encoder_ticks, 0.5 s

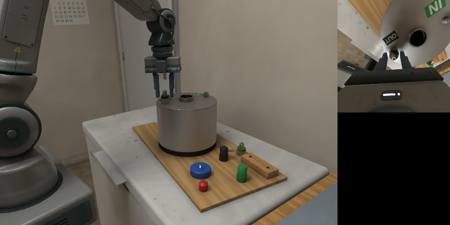R joints 5 14 3 109 -1 57 -40, 504 -19 211, 0 0 -100, 62 -79 0, 36. Torso joints 534. Camera -22 -591 416, 65 69 -33, 72 -70 -4
2109,2210,2085,3286,2039,2695,1595,36,534

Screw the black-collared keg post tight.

2200,2214,2192,3285,2006,2698,905,36,534
